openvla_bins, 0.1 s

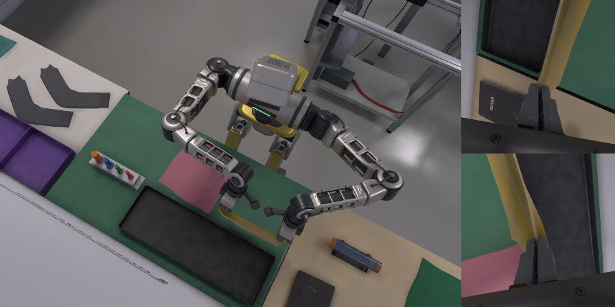R -11 198 1208, -21 63 75, -46 61 -65, 2. L 174 292 1179, -20 64 74, 39 -65 66, 3. Base. Camera 1382, 4 -37 -93

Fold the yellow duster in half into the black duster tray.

117 143 122 118 124 129 12 118 143 122 119 124 131 13 128 128 128
